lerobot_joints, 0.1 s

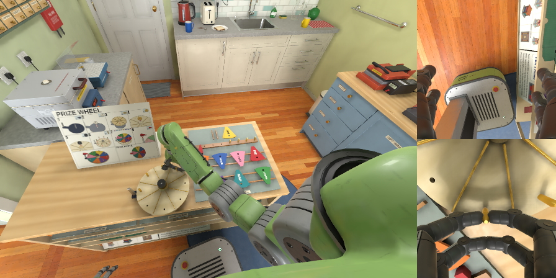R joints -22 5 40 62 131 135 105, 508 5 902, 0 0 -100, 68 73 0, 3, tips 18 -10 130, 18 9 130, -18 5 129, -18 -6 129. L joints 69 -16 -5 102 151 96 -115, 164 427 685, 0 0 -100, 95 -30 0, 126, tips 18 74 147, 18 -74 147, -18 -74 147, -18 74 147. Torso joints 770. Base. Head -20 52. Camera 102 10 1613, 58 -23 -79, -34 -94 2
{"right_j1.pos": -22.5, "right_j2.pos": 5.0, "right_j3.pos": 40.0, "right_j4.pos": 62.2, "right_j5.pos": 130.8, "right_j6.pos": 135.3, "right_j7.pos": 105.0, "right_grip.pos": 2, "right_thumb_x.pos": 17.8, "right_thumb_y.pos": -9.8, "right_thumb_z.pos": 129.9, "right_index_x.pos": 18.4, "right_index_y.pos": 8.9, "right_index_z.pos": 130.3, "right_middle_x.pos": -18.4, "right_middle_y.pos": 4.6, "right_middle_z.pos": 129.4, "right_ring_x.pos": -18.4, "right_ring_y.pos": -5.9, "right_ring_z.pos": 129.0, "left_j1.pos": 68.6, "left_j2.pos": -15.9, "left_j3.pos": -5.2, "left_j4.pos": 102.4, "left_j5.pos": 150.8, "left_j6.pos": 95.8, "left_j7.pos": -115.3, "left_grip.pos": 100, "left_thumb_x.pos": 18.4, "left_thumb_y.pos": 74.0, "left_thumb_z.pos": 146.6, "left_index_x.pos": 18.4, "left_index_y.pos": -74.1, "left_index_z.pos": 146.5, "left_middle_x.pos": -18.4, "left_middle_y.pos": -74.0, "left_middle_z.pos": 146.5, "left_ring_x.pos": -18.4, "left_ring_y.pos": 74.1, "left_ring_z.pos": 146.5, "t1.pos": 769.8, "forward.pos": 0.0, "left.pos": 0.0, "turn_left.pos": 0.0, "pan.pos": -20.0, "tilt.pos": 52.1}

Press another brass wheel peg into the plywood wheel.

{"right_j1.pos": -22.5, "right_j2.pos": 5.2, "right_j3.pos": 38.6, "right_j4.pos": 62.4, "right_j5.pos": 131.9, "right_j6.pos": 133.6, "right_j7.pos": 106.1, "right_grip.pos": 0, "right_thumb_x.pos": 18.1, "right_thumb_y.pos": 0.6, "right_thumb_z.pos": 123.5, "right_index_x.pos": 18.4, "right_index_y.pos": -9.0, "right_index_z.pos": 119.2, "right_middle_x.pos": -18.4, "right_middle_y.pos": -11.3, "right_middle_z.pos": 118.7, "right_ring_x.pos": -18.4, "right_ring_y.pos": 8.2, "right_ring_z.pos": 119.3, "left_j1.pos": 68.5, "left_j2.pos": -15.8, "left_j3.pos": -5.2, "left_j4.pos": 102.3, "left_j5.pos": 150.8, "left_j6.pos": 95.9, "left_j7.pos": -115.2, "left_grip.pos": 100, "left_thumb_x.pos": 18.4, "left_thumb_y.pos": 74.0, "left_thumb_z.pos": 146.6, "left_index_x.pos": 18.4, "left_index_y.pos": -74.1, "left_index_z.pos": 146.5, "left_middle_x.pos": -18.4, "left_middle_y.pos": -74.1, "left_middle_z.pos": 146.5, "left_ring_x.pos": -18.4, "left_ring_y.pos": 74.1, "left_ring_z.pos": 146.5, "t1.pos": 769.6, "forward.pos": 0.0, "left.pos": 0.0, "turn_left.pos": 0.0, "pan.pos": -19.9, "tilt.pos": 52.1}
